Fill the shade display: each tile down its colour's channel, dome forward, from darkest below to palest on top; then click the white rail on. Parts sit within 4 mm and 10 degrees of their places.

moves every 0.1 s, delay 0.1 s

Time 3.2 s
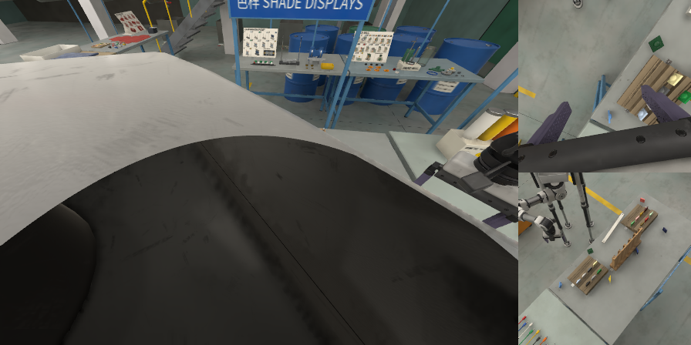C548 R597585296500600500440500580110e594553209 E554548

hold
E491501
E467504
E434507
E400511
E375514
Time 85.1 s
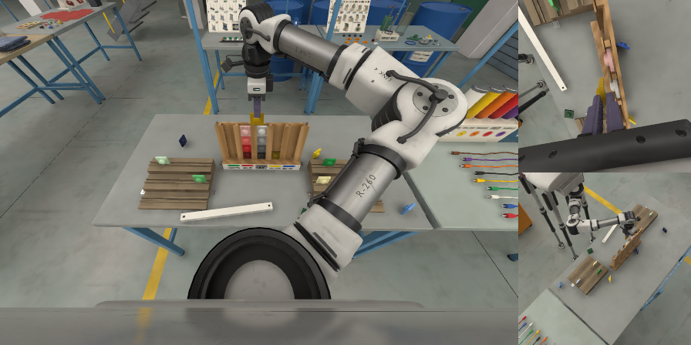C554 R499585370499600500501500600007e560541303 E500554

R546501512
R531509509
R516513505
R506509502
R501503500
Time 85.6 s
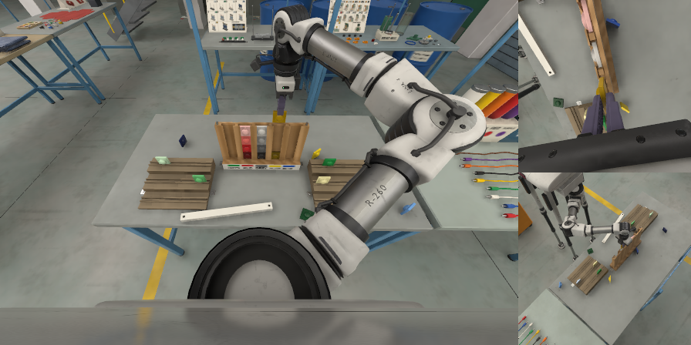C554 R514589374500600500501500600007e564544299 E500554

hold
hold
R500505500
R500510500
R500514500
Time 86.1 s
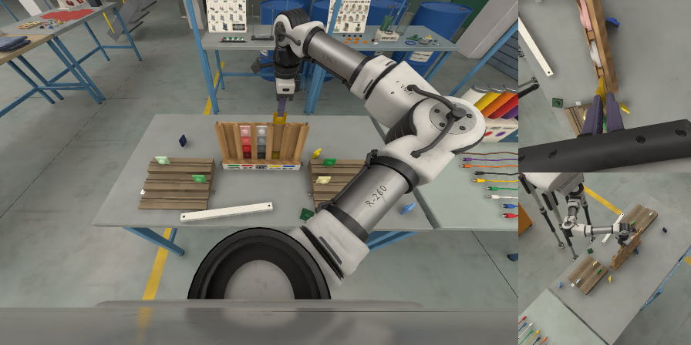C554 R514591374500600500501500600007e565545299 E500554

R500515500500500499529
R500517500
R500517500
R500512500
R500504500
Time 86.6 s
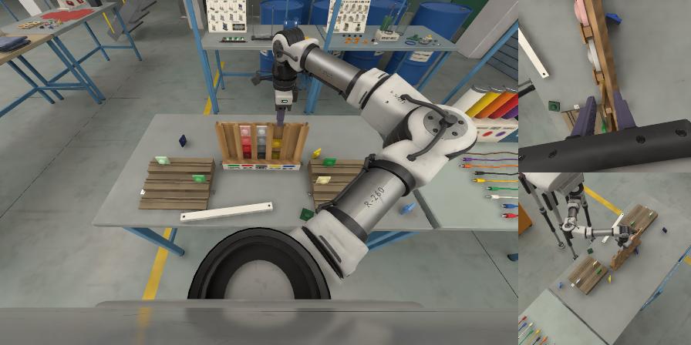C554 R514599374501600500501500600036e565549300 E500554

hold
hold
R502492501
R507484502500499501500
R521480505500496502500
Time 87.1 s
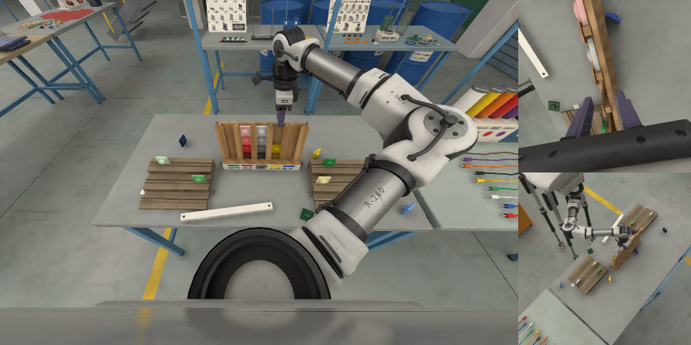C554 R515596374500600500500500600036e566547299 E500554

R536482508500493503500
R547491511500489504500
R551502512499486505500
R551513513499484506500
R550520512499483506500
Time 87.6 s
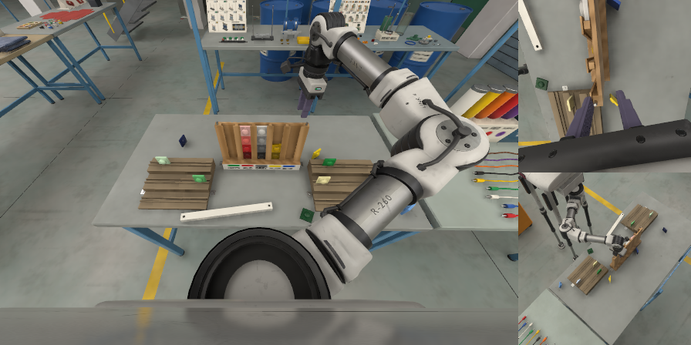C554 R536592380493600499482500598036e569550296 E500554

R546527511499483506500
R542533510498483505500
R536541508498483505500
R530546506497483505500
R523550505497484505500
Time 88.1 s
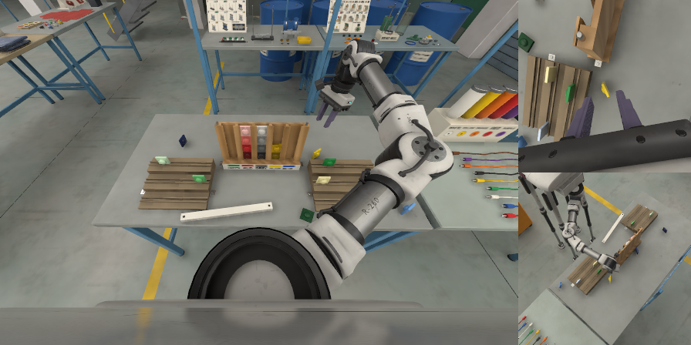C554 R560612385482598490450500587036e568565301 E500554

R516553503498486504500
R509553502499490502500
R504549501499495501500
R501537501
R500525500
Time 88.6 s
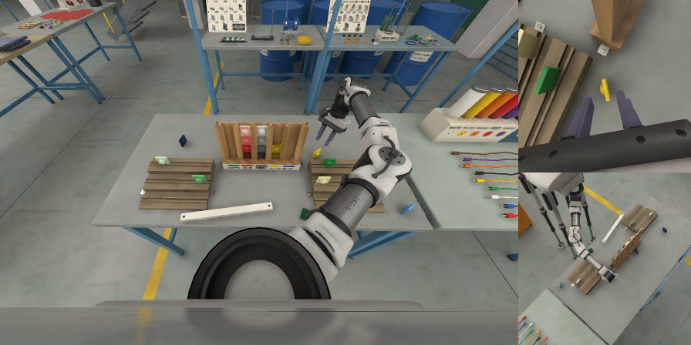C554 R565637386479596483437500578036e565576305 E500554

R499512500
hold
hold
hold
R500507500
R500514500
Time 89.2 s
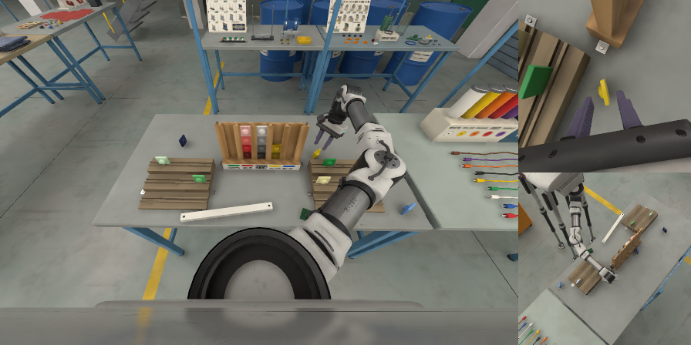C554 R565641386480597484437500578036e564579306 E500554

R500518500500501500500
R500517500500501500464
R500512500
R500505500
hold
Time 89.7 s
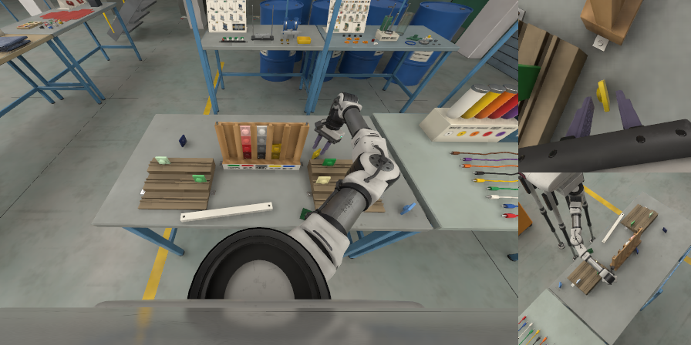C554 R565649386479597484438500578022e563583306 E500554

hold
hold
R500492500
R500483500
R500470500
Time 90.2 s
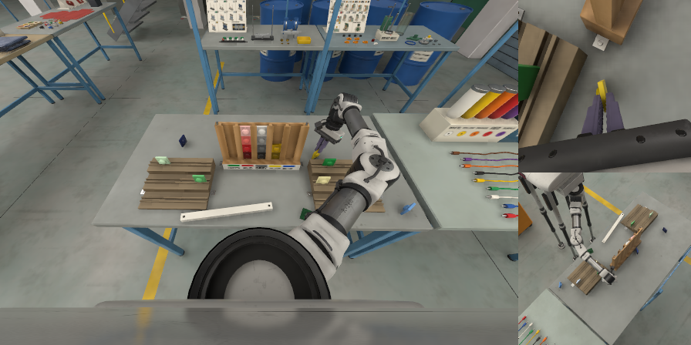C554 R565648386479597484438500579007e564583306 E500554

R499460500500501500500
R498452500500503500500
R497449499500506500500
R495447499500509500500
R492448498500511500500
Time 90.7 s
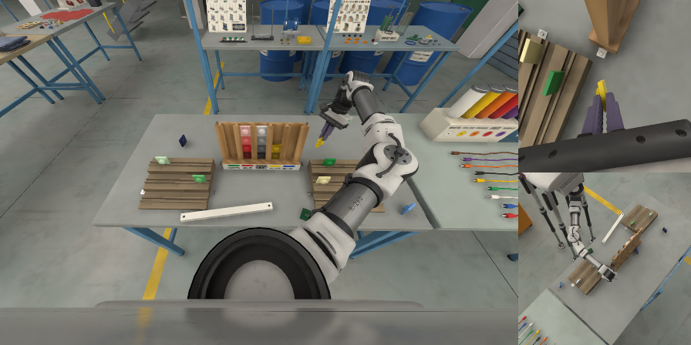C554 R564624386479597486443500582007e566569303 E500554

R489449498499512500500
R486449497499513501500
R481451496500513501500
R476453494500512500500e501468490
R470458493500512500500e501469489
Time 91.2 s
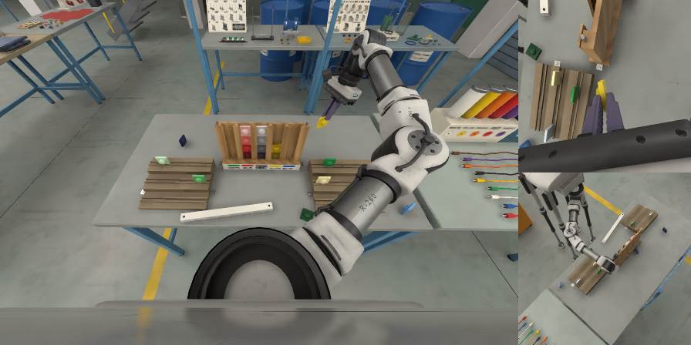C554 R556597384476597491464500593007e567555300 E500554

R465462492500513500500e501475489
R459471491500513501500e502483489
R454479490500512501500e501485491
R451491488499512501500
R450501488499512501500
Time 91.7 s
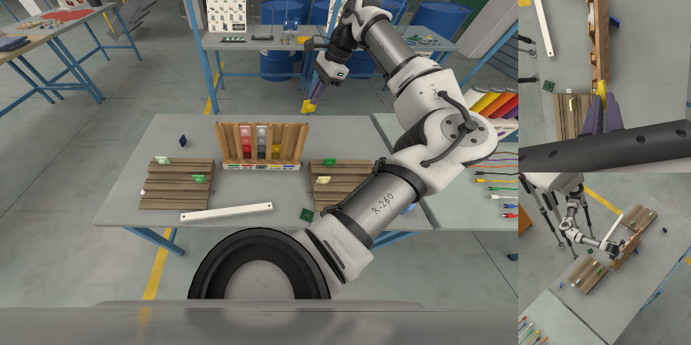C554 R537581380475597496484500599007e568546295 E500554

R454511489500510501500e504506498
R462517491500508500500
R476520494500505500500
R488517497
R496510499
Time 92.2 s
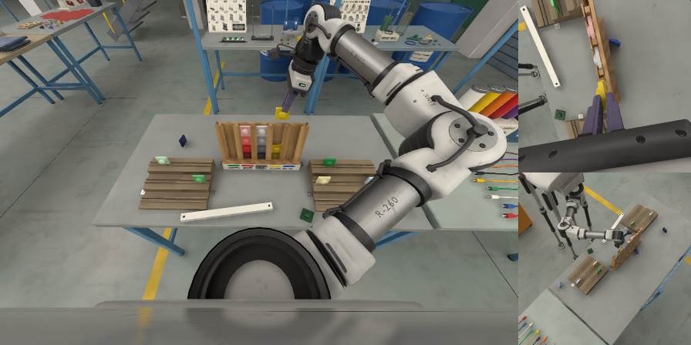C554 R516586374475597500501500600007e569547294 E500554

hold
hold
hold
R500505500
R500510500
R500514501
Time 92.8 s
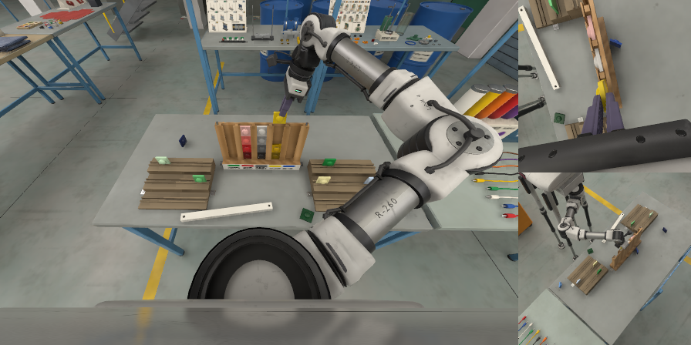C554 R515590374474597500501500600007e570549294 E500554

R500515500500500501529
R500517500
R501517500
R500511500
hold
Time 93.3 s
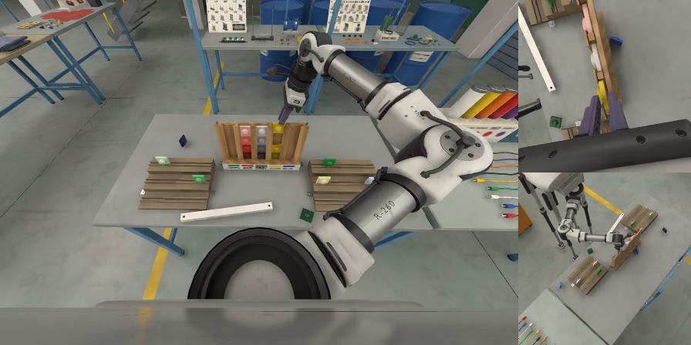C554 R515598374474596500501500600021e571553293 E500554

hold
R500500500
hold
hold
R501492499
R504483497500500499500
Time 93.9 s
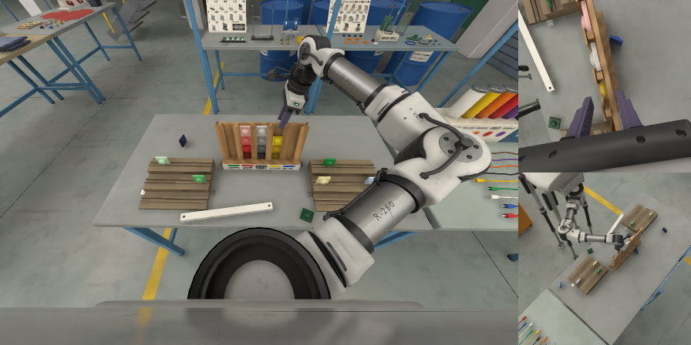C554 R515599374474596500501500600036e572554293 E500554

R515480489500500498500
R527485480500500497500
R538500474500500496500
R542515472500500494500
R542526471500500493500
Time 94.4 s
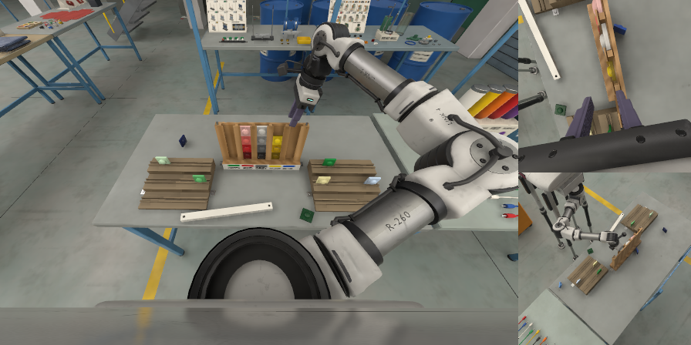C554 R528594365479598501501499600036e578551280 E500554

R540531472499500493500
R538535473499500493500
R536537475500500493500
R535539476500500493500
R533540477499500493500
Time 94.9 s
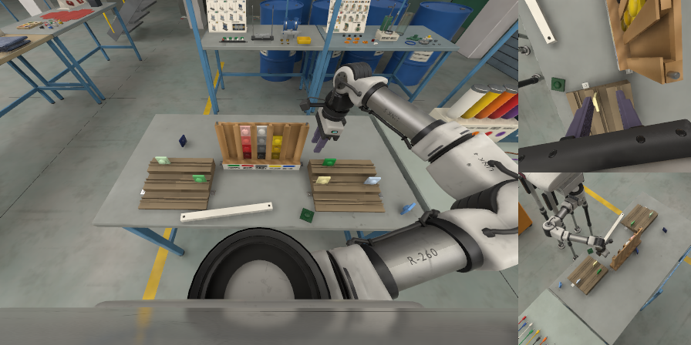C554 R547610352490600501501499600036e583555266 E500554

R528541480499501494500
R523540485500501496500
R514532490500500497500
R506523495
R502512499
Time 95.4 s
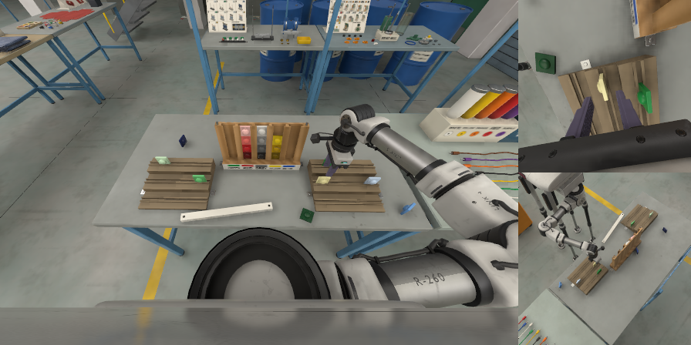C554 R561631343500600500501500600036e586563256 E500554

hold
hold
hold
R500507500
R500514500
R500517500
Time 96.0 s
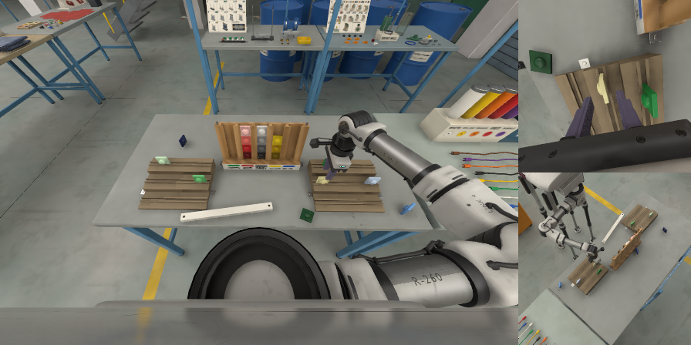C554 R561634343500600500501500600036e587564256 E500554

R500516500500499500464
R500511500
R500505500500500500500
hold
hold
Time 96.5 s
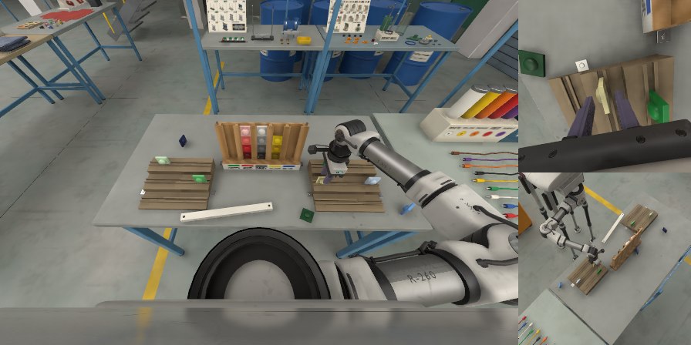C554 R561641343500600500501500600018e587568256 E500554

R500500500
hold
hold
R500493500
R499484501
R496473503
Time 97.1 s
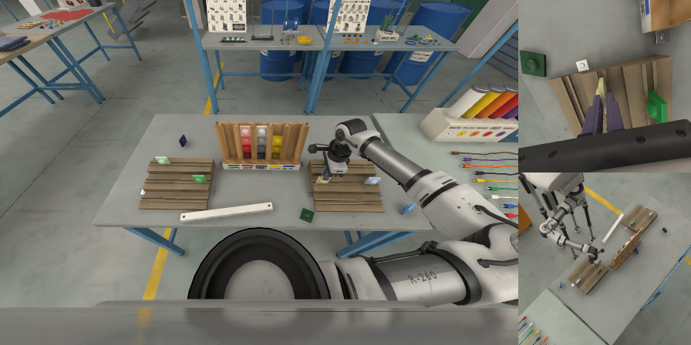C554 R561639343500600500501500600007e587567256 E500554

R490464506
R483458511
R477457516
R473459519
R471461520
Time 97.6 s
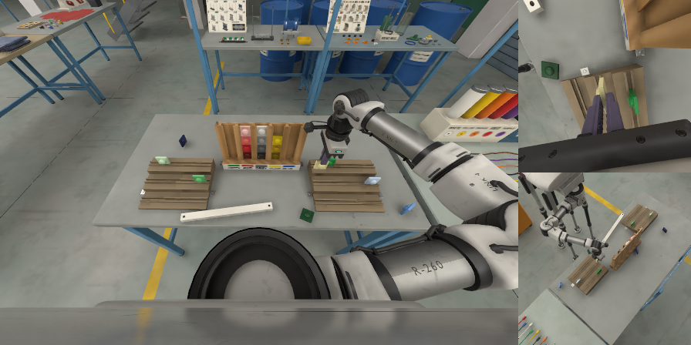C554 R551617349500600500501500600007e584555264 E500554

R469462521
R467464522
R465466523
R465468524
R464470525
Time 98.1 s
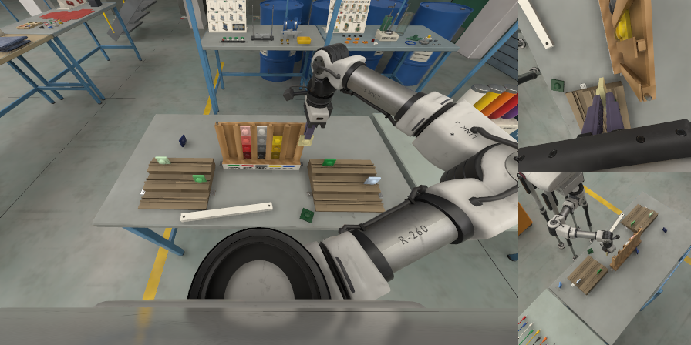C554 R533597361500600500501500600007e576545281 E500554

R463473526
R464477525
R466483523
R475495516
R486504510
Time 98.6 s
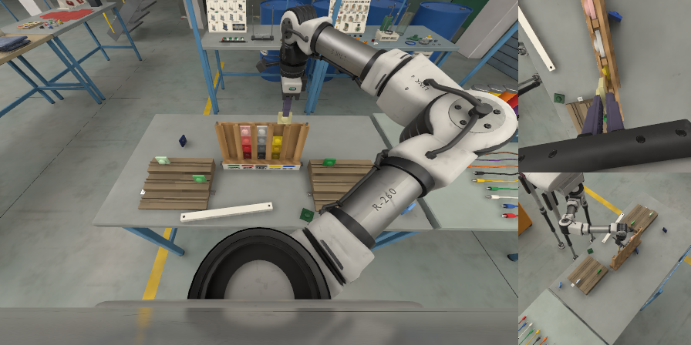C554 R515587373500600500501500600007e564540297 E500554

R495505504
R499502501
hold
hold
R500504500
R500508501
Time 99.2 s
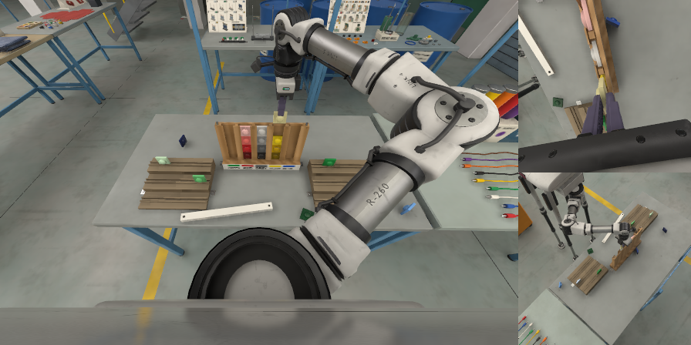C554 R514589374500600500501500600007e563541298 E500554

R500510501
R499510500
R500512499
R500514500500500500529
R500515500
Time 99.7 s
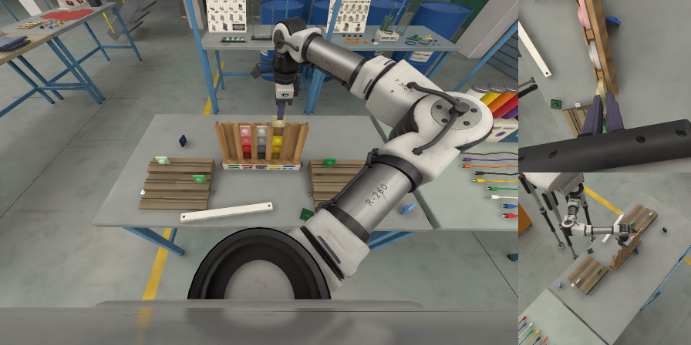C554 R514594374500600500501500600007e564543298 E500554

R500513500
R500508500
hold
hold
hold
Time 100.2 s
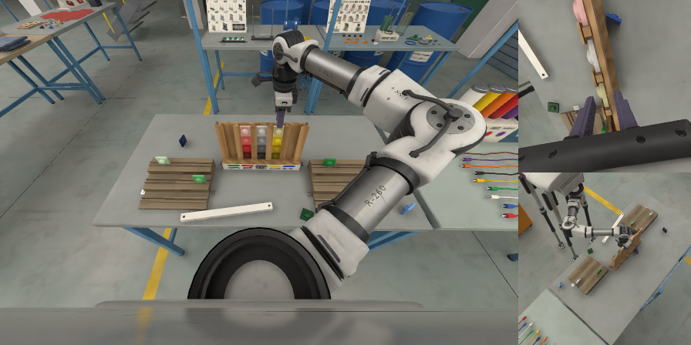C554 R514599374500600500501500600036e565545299 E500554

hold
hold
R501492499500500500534
R502485496
R507483483500502497500
R512488469500503494500
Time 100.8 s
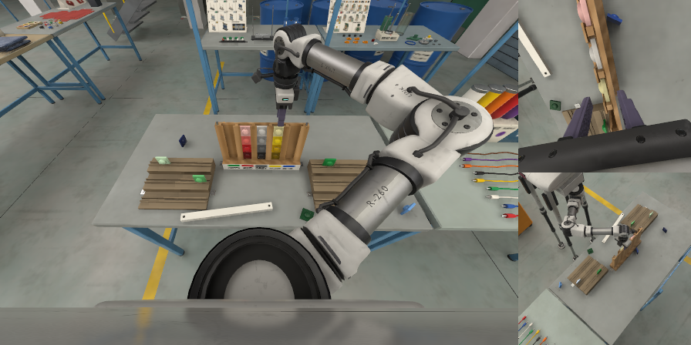C554 R514595373500600500501500600047e565544298 E500554

R517502459500505491500
R519516455499507487500e515501476
R519525456498508485500e513506481
R518529458497508485500
R518532458497509485500
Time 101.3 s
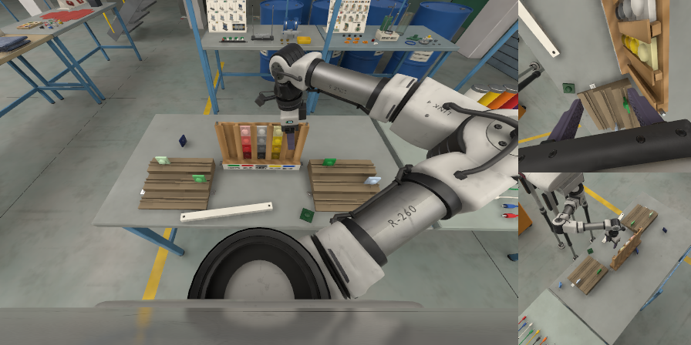C554 R525602349524597497514499599070e572540283 E500554

R517533459497509485500
R516534460496508486500
R516535462495508486500
R516537463495508486500
R514538465495508486500
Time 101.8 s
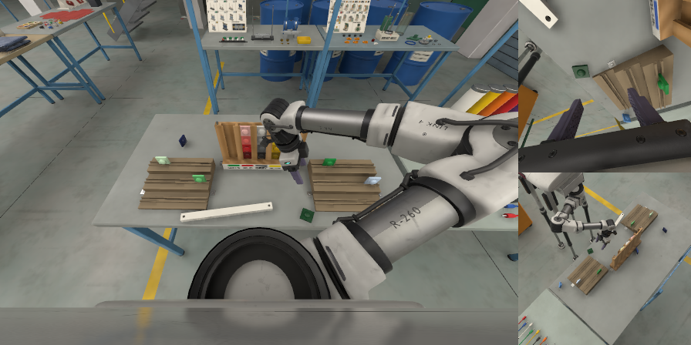C554 R533619330546588487528500596070e573539281 E500554

R513539467495508486500
R512540469495508486500e493517525
R510541474495507488500e493521526
R507539481496505492500
R504531489498502496500
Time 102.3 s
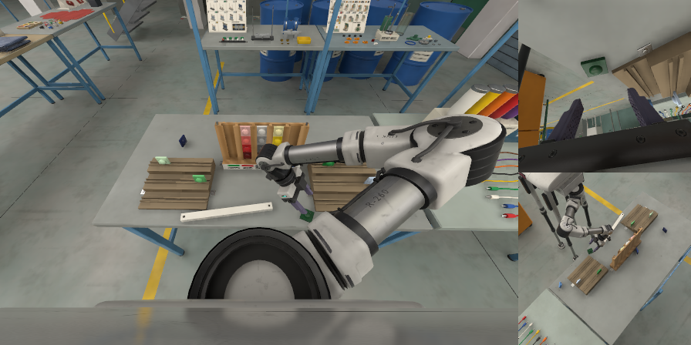C554 R540641314563573472541500591070e570547292 E500554

R501521495499501498500
R500511499
hold
hold
hold
R499506500
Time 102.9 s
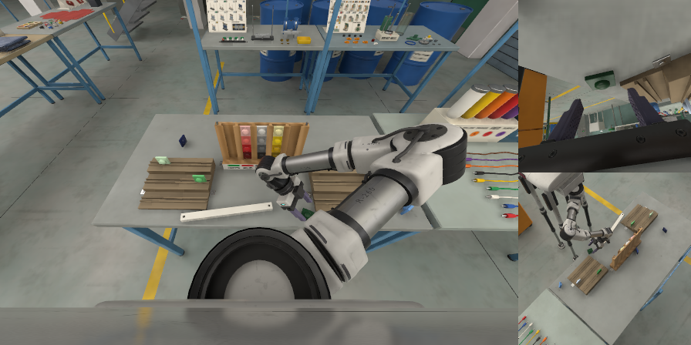C554 R541649312564571470542500591070e569554297 E500554

R499513500501499500500
R499517500
R500516500500500500460
R500511500500500500460
R500505500500500500460
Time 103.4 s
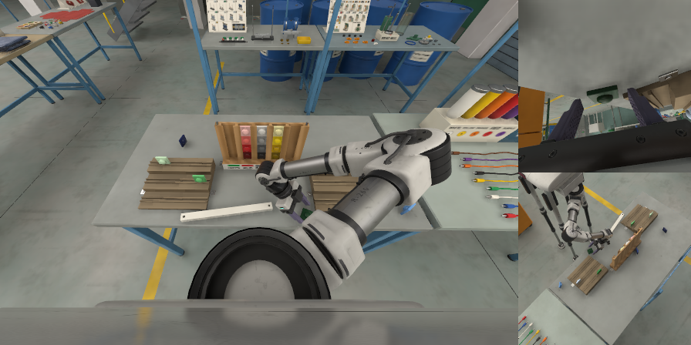C554 R540656311565571471542499591070e569559299 E500554

hold
R500500500500500500460
R500500500500500500460
R500500500500500500490
R500500500500500500490
R500500500500500500490
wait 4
R500493500
R498485501
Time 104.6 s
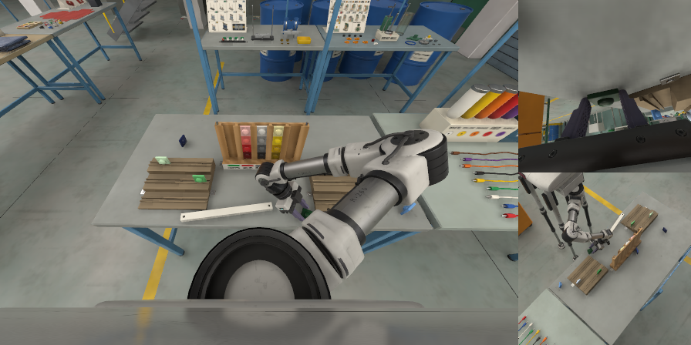C554 R540656311565571471542499591045e569559299 E500554

R492475506501501502500
R484468511502504505500
R476465517506509511500e506483485
R469467522510514516500
R466468524512517519500
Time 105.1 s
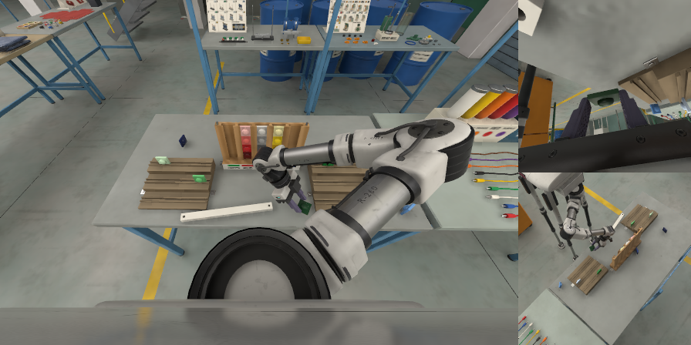C554 R534643316556577471547499588045e569551295 E500554

R465469525514518519500
R465470526516518519500
R464471528517517518500
R464471530518517517500
R464471530519518515500
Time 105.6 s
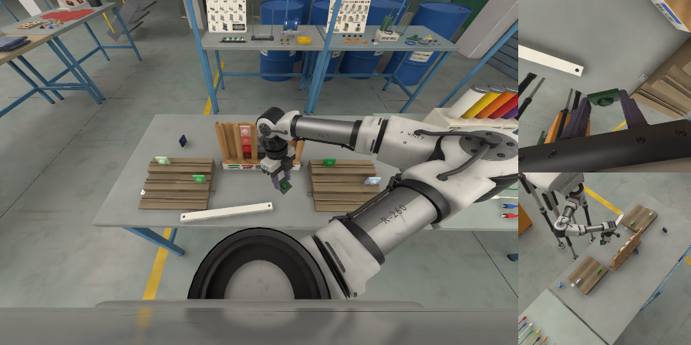C554 R515626329518597482573499569045e574548286 E500554

R464471531520518514500
R464471531521517513500
R465471532521517512500
R465471533522517510500
R466471533523517508500e490489512
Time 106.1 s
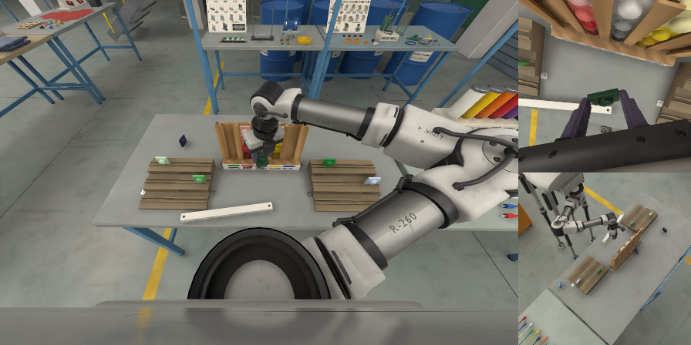C554 R496610346493598517591499541045e575546284 E500554

R466470533524517507500e486489517
R466471534524517506500e483500528
R467472534524517504500e476501536
R468475533521515502500e473506541
R470479529516512501500e469503539
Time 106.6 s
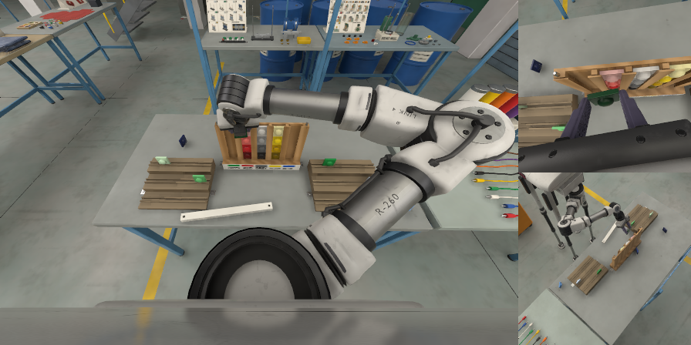C554 R478594363494581558599500511045e566543296 E500554

R477491521510507500500
R486501513
R494503505
hold
hold
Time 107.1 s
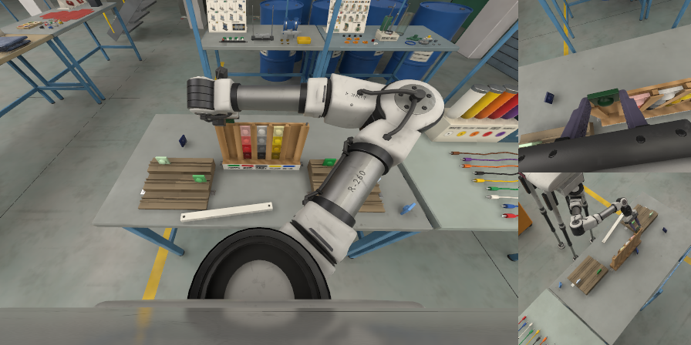C554 R467590373501571571600500499045e555543309 E500554

R500500500
hold
R499503501
R499505501
R499505501
R499505501
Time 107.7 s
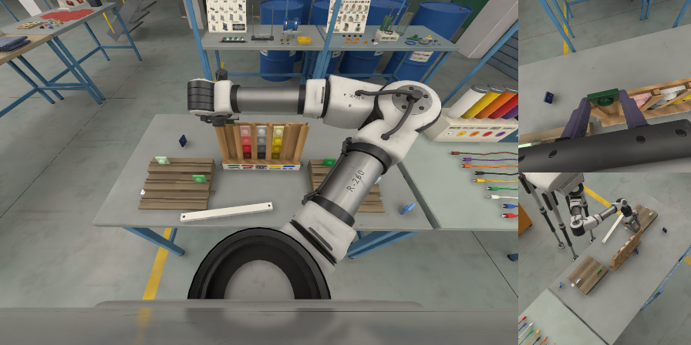C554 R467591373501571571600500499045e555544309 E500554

R500506500
R500506500
R500506500
R500504500
hold
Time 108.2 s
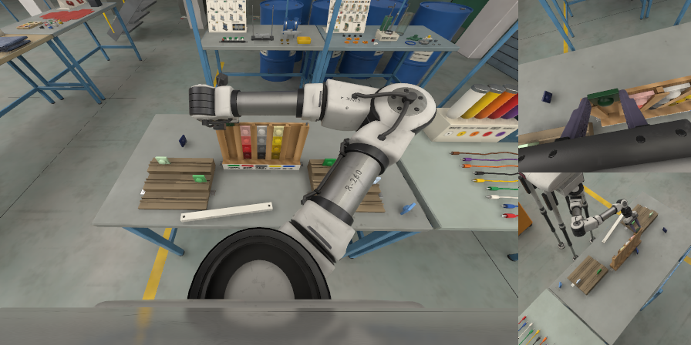C554 R467594373501571571600500499045e555545310 E500554

hold
R500505500
R500510500501500500515
R500508500501500501513
R500503500
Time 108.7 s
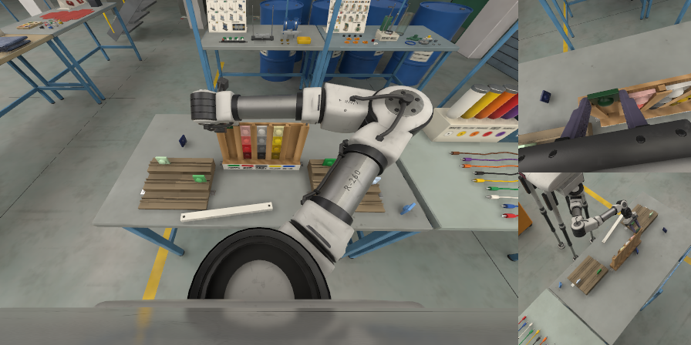C554 R467597373500570571600500499052e555547310 E500554

hold
hold
hold
hold
hold
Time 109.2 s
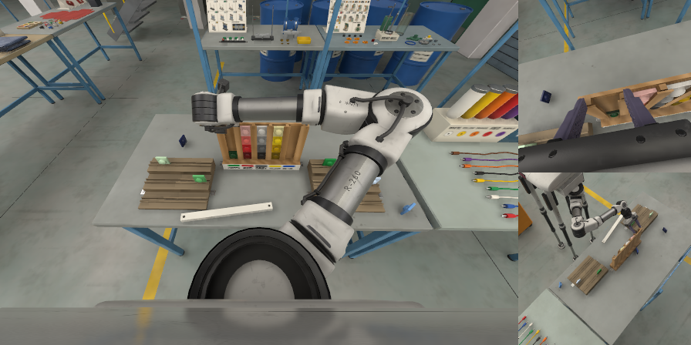C554 R467597373500570571600501499058e555547310 E500554

R503492500500500499478
R509485499
R523482498498496500500
R537483496496491500500
R547486495494484500500
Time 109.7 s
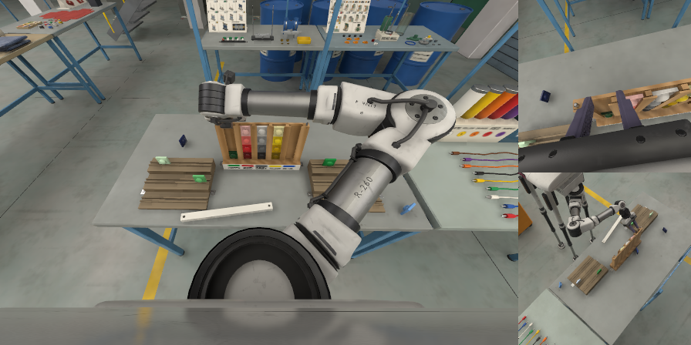C554 R476591372496572569600500505036e564546301 E500554

R550491494493479499500
R552495495493477499500
R553498494493477498500
R554501494493477497500
R554504493493476496500
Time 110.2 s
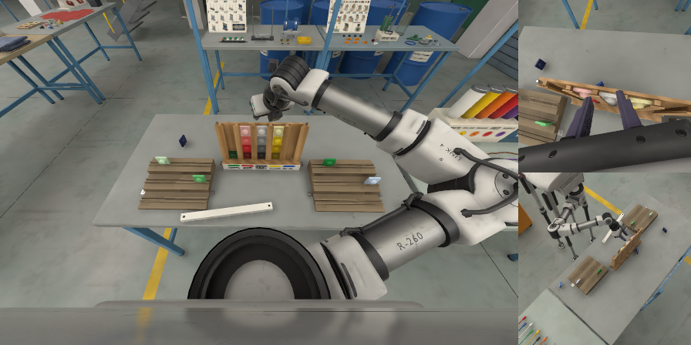C554 R504588369474581553590500544036e582557274 E500554

R554506493494476496500
R554508493494476495500
R554511492494476494500
R554513493494477494500
R554517493495477493500
